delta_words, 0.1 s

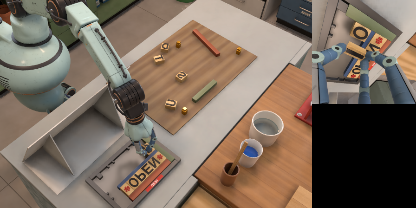R -31 1036 614, 17 97 -15, 72 -23 -66, 30, tips 0 -47 147, 9 6 148, -9 6 148. Base. Camera 1116, 1 79 62, 100 -1 0

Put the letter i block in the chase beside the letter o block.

R right 1 away 1 tipaway 0 close 15t500511499i499494498m501494498 B501500500
